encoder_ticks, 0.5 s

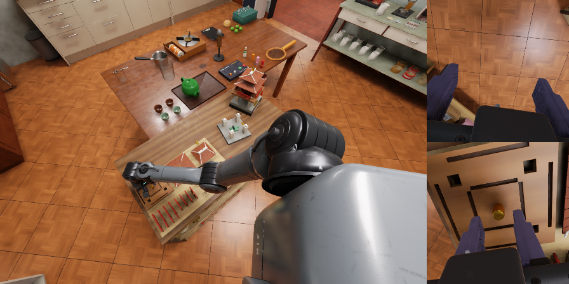R joints 23 0 0 55 -2 -78 42, 546 -247 883, -1 0 -100, -65 -76 0, 38. L joints -1 -4 43 111 -7 -107 -36, 320 480 1028, 0 0 -100, 0 -100 0, 94. Torso joints 656. Base. Head -80 60. Camera 172 -65 1772, 9 -49 -87, -98 -18 0
2310,2053,2046,2671,2024,1159,2530,38,2036,2003,2535,3308,1964,825,1640,94,656,0,0,2048,1142,2732

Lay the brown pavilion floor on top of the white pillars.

2322,2054,2047,2622,2026,1199,2527,38,2037,2003,2536,3308,1964,825,1639,94,656,0,0,2048,1143,2732
